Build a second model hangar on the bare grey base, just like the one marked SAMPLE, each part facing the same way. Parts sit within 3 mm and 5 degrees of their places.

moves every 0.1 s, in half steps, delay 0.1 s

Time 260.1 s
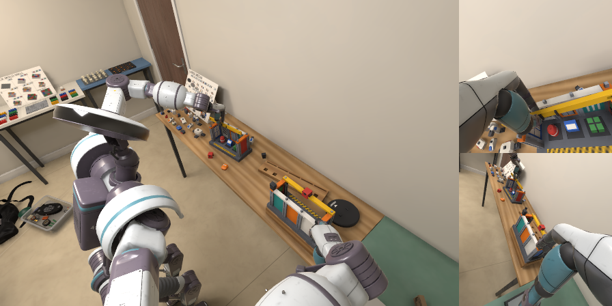C543 R551679327500600500512500599119t521486652i530630654m506630654e462609237 L468715554501600506450506413000t520453652i524430654m509445579e340637542

L501500482497524499500e477510497
L500502489497516499500e486506497
Le488502498
hold
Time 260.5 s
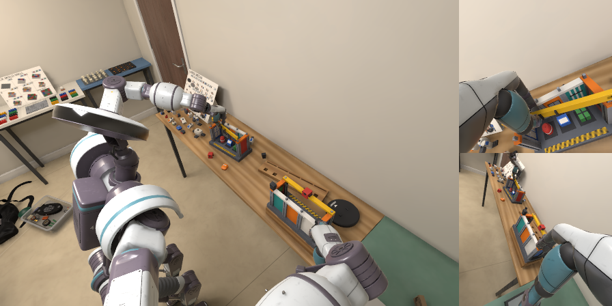C543 R551679327500600500512500599119t521486652i530630654m506630654e462608237 L468716551502600505438505422000t520453652i524430654m509445579e337638541

hold
L502498499t507475490m500499500
hold
L500500500501498497500
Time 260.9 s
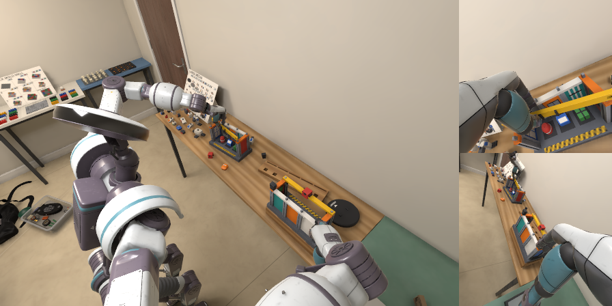C543 R551679327500600500512500599119t521486652i530630654m506630654e462608237 L468716551502600505438505422000t520453652i525430654m509445579e337638541

L499500498500490496500
L497504497499482492500
L499510498499480492500
L499514498499484494500
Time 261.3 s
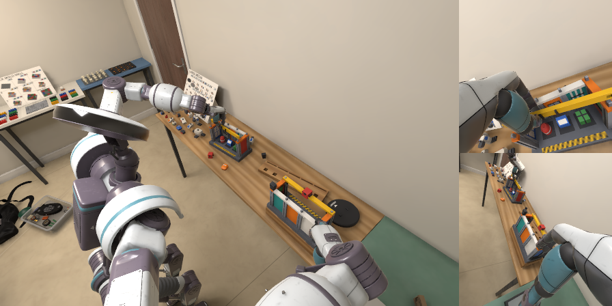C543 R551679327500600500512500599119t521486652i530630654m506630654e462608237 L468717551507600505447508416000t520453652i525430654m509444579e337640541

hold
L499504498
L500500500500498500500
hold
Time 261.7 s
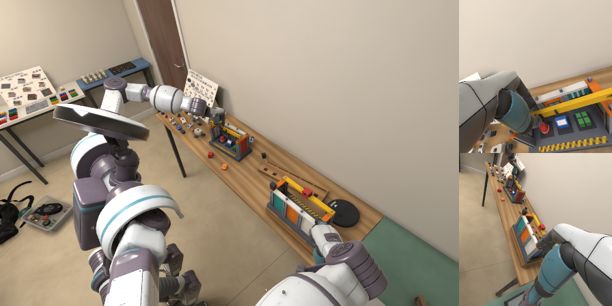C543 R551679327500600500512500599119t521486652i530630654m506630654e462608237 L468718550508600505450508414000t520453652i525430654m509444579e338640542

L500500500
hold
hold
L498504501500502500500
L497514499501502502500t507475490
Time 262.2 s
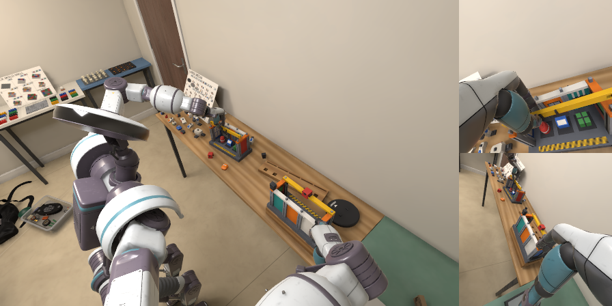C543 R551679327500600500512500599119t521486652i530630654m506630654e462608237 L468718551508600505450508414000t520453652i525430654m509444579e338640542

L497520499501502502500
L500520500e506500499
L500514500
L500506500
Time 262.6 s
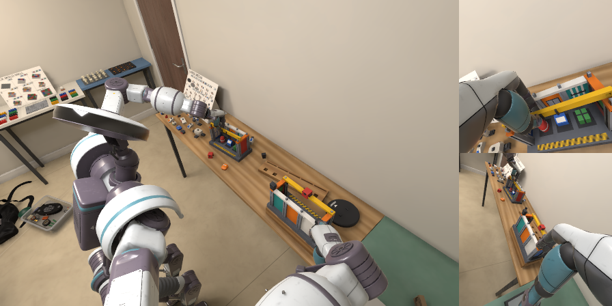C543 R551679327500600500512500599119t521486652i530630654m506630654e462608237 L468722551507600506449508414000t521453652i525430654m509444579e338641542

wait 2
Lt507476491i504523490
Lt504488496i502512496
L500500500t499500500i499500500
Lt499501500i499499500
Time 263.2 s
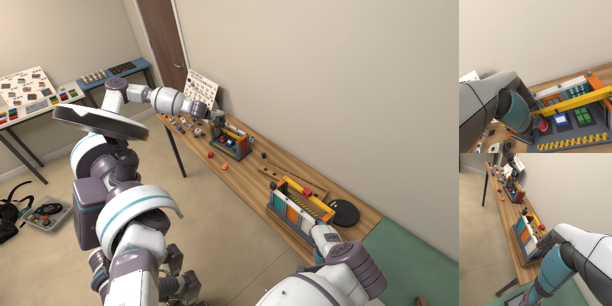C543 R551679327500600500512500599119t521486652i530630654m506630654e462608237 L467722551507600506449508414000t521453653i526429655m509444579e338641542

hold
Lt501500500i500500499
Lt501501500i500499500
Lt501506500i499495500m500500501
Lt501512500i498490500m500502505
Lt500513500i498488500m500501504
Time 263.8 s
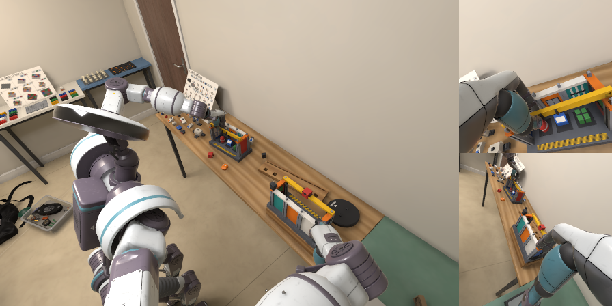C543 R551679327500600500512500599119t521486652i530630654m506630654e462608237 L467722551507600506449508414002t521457653i524426655m509444579e338641542

Li499492500m500501509
Lt500504500m500499506
L502498504m500500504
L506496513m500500503
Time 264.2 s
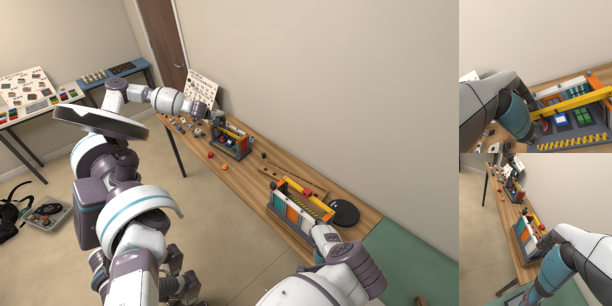C543 R551679327500600500512500599119t521486652i530630654m506630654e462608237 L467722551507600506449508414019t521469653i523414655m509445588e338641542

L508492518m500500503
L510492518
L511492515m500500503
L510492513
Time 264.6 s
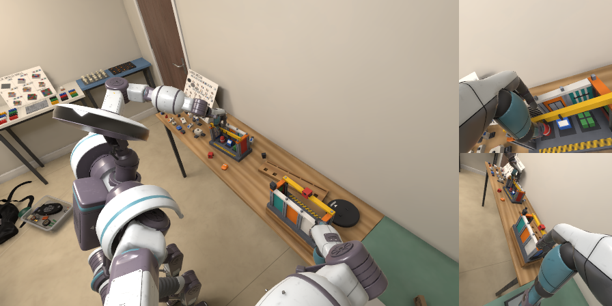C543 R551679327500600500512500599119t521486652i530630654m506630654e462608237 L469721554507600505449508414019t521470653i523414655m509446591e339640542

L509492511
L509494511
L508496509
hold
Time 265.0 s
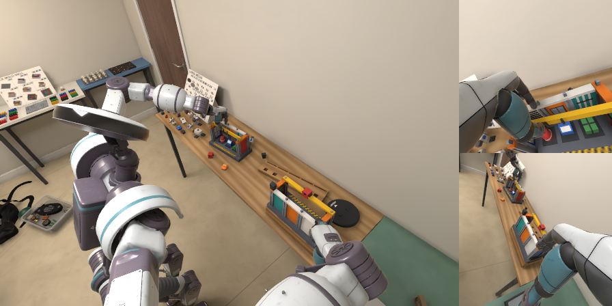C543 R551679327500600500512500599119t521486652i530630654m506630654e462608237 L471719556507600505449508414019t521470653i523414655m509446593e341640542

hold
hold
L500500496501508502500
L500500489502516504500e497492497
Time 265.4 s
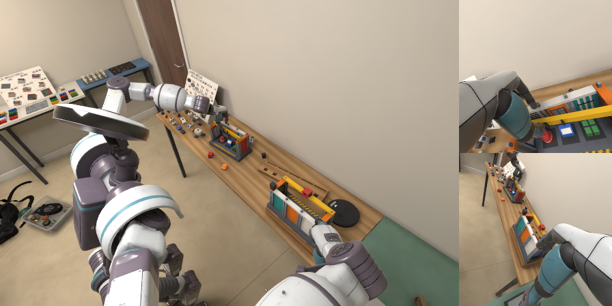C543 R551679327500600500512500599119t521486652i530630654m506630654e462608237 L472719557507600506449508415019t521470653i523414655m509446593e341640542

L500500485501522506500
L501502482501524506500
L508506479500520504500
L514510477499514503500
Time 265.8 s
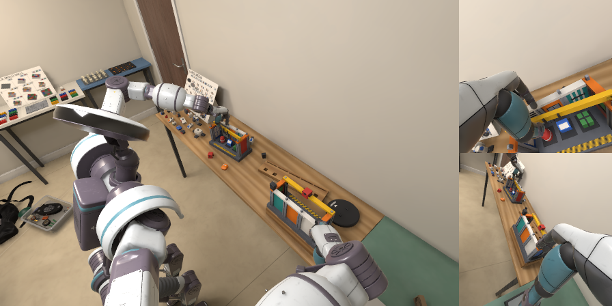C543 R551679327500600500512500599119t521486652i530630654m506630654e462608237 L472719553503600506435506424019t521470653i523414655m509446593e340639542

L521512473
L522512475
L514508483
hold
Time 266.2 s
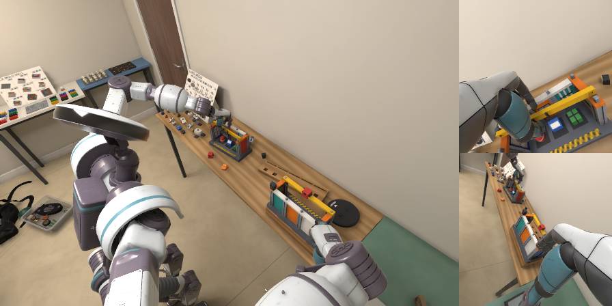C543 R551679327500600500512500599119t521486652i530630654m506630654e462608237 L475722549502600505432506427019t521470653i523414655m509446593e344639543

hold
hold
hold
Lt500499500i499501500
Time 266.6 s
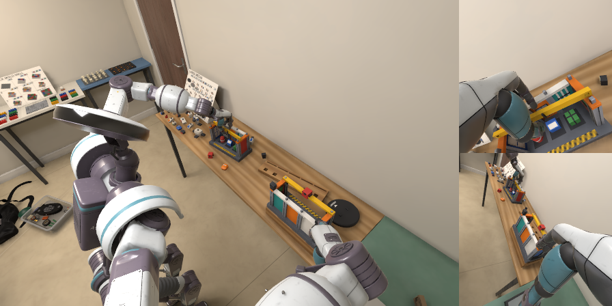C543 R551679327500600500512500599119t521486652i530630654m506630654e462608237 L476722548503600505432506427019t521470653i523414655m509446593e345639543

Lt500496500i500504500
hold
Lt500496500i500505500
Lt500497500i500504500
Lt500497500i500504500
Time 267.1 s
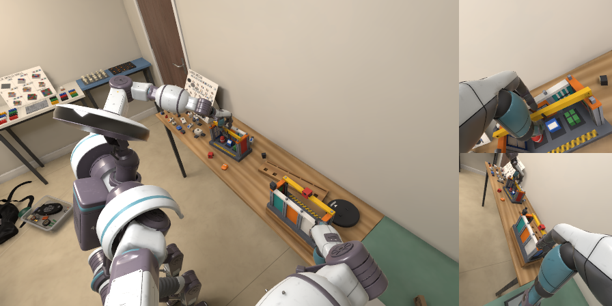C543 R551679327500600500512500599119t521486652i530630654m506630654e462608237 L476722548503600505432506427013t521465653i523419655m509446593e345639543

Lt500497500i501505500
Lt500497500i501505500
Lt500497500i501505500
Lt500497500i500505500
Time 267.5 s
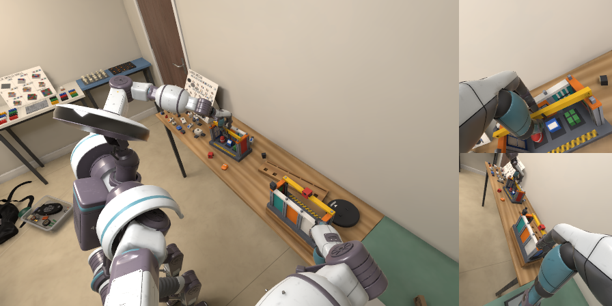C543 R551679327500600500512500599119t521486652i530630654m506630654e462608237 L476722548503600505432506427006t522462653i524425655m509446593e345639543

Lt500497500i500504500
Lt500497500i501505500
Lt500496500i501505500
hold
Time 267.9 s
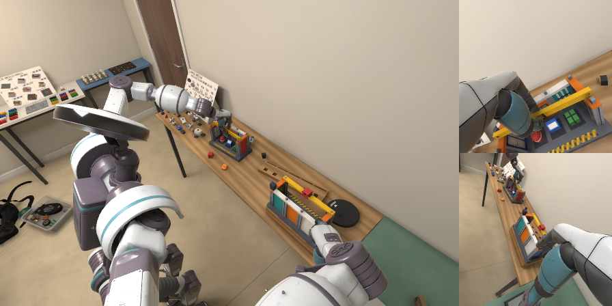C543 R551679327500600500512500599119t521486652i530630654m506630654e462608237 L476722548503600505432506427000t522459653i525430655m509446593e345639543

Lt500498500i500503499m500500499
Lt500494498i501507497m500500497
Lt501490497i502511496m500501496
Lt501489496i502511496m500500496
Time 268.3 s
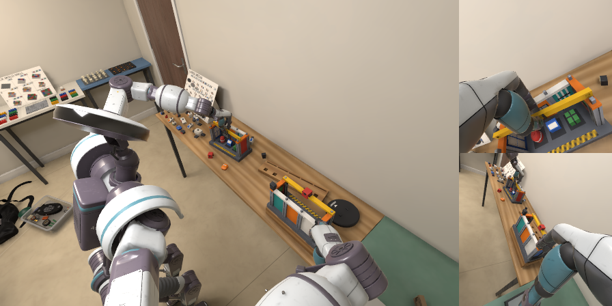C543 R551679327500600500512500599119t521486652i530630654m506630654e462608237 L476722548503600505432506427000t522458653i525431655m509446592e345639543

Lt501489497i502512496m500500496
L500496500m500500496
L499492498m500500496
L499492498m500500496
